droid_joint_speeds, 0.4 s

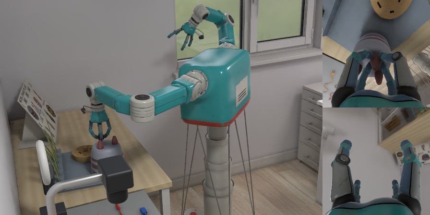R joints 97 91 -35 139 105 -98 29, 329 -278 434, 64 1 -76, 53 72 46, 126, tips 0 -73 123, 72 0 123, 0 72 123, -72 0 123. L joints 17 91 -11 109 92 -93 153, 364 505 167, 1 1 -100, 64 -77 0, 20, tips 0 16 122, 17 0 122, 0 -17 122, -17 0 122. Torso joints 436. Base. Camera -674 1853 920, 44 -82 -35, -89 -46 -5

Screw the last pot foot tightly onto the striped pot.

[0.00, 0.00, 0.00, 0.00, 0.00, 0.00, 0.00, 0.00, 0.000, 0.000, 0.000, 0.000, 0.000, 0.000, 0.000, 0.000, 0.000, 0.000, 0.000, 0.000, 0.01, -0.01, -0.01, -0.01, -0.01, 0.00, 0.00, 0.96, 0.000, 0.000, 0.000, 0.000, 0.000, 0.000, 0.000, 0.000, 0.000, 0.000, 0.000, 0.000, 0.000, 0.000, 0.000, 0.000]
